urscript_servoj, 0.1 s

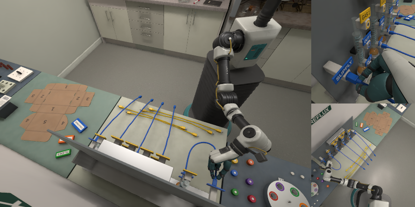R joints 54 6 63 -42 -86 111, 662 -420 1015, 63 -20 -75, -31 -95 0, 0, tips 14 37 124, 16 57 126, 6 44 68, -10 41 61, -22 40 55. Torso joints 313. Base. Camera 714 -657 1679, -57 5 -82, 14 99 -4
servoj([0.9361, 0.1091, 1.1075, -0.7277, -1.4932, 1.9321])
rq_move(255)
set_thumb([0.014, 0.037, 0.124])
set_index([0.016, 0.057, 0.126])
set_middle([0.006, 0.044, 0.068])
set_ring([-0.010, 0.041, 0.061])
set_little([-0.022, 0.040, 0.055])
set_torso([0.313])
set_base([0.000, 0.000, 0.0000])

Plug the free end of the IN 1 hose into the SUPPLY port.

servoj([0.9235, 0.1060, 1.1395, -0.7327, -1.5046, 1.9232])
rq_move(250)
set_thumb([0.015, 0.032, 0.124])
set_index([0.016, 0.061, 0.126])
set_middle([0.006, 0.043, 0.071])
set_ring([-0.010, 0.041, 0.063])
set_little([-0.021, 0.039, 0.057])
set_base([0.000, 0.000, 0.0001])
